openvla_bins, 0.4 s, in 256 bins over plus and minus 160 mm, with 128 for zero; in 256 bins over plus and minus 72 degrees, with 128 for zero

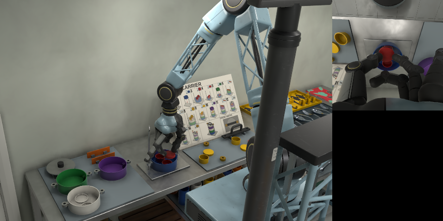R 12 167 1585, -1 90 44, -85 22 -48, 25, tips 0 -26 176, 30 123 158, 0 22 179, -30 -26 119. Base. Camera 972, 2 -89 -45

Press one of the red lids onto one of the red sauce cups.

123 130 133 128 128 128 16 128 128 128 128 128 128 128 128 128 128 128 128 128 128 128
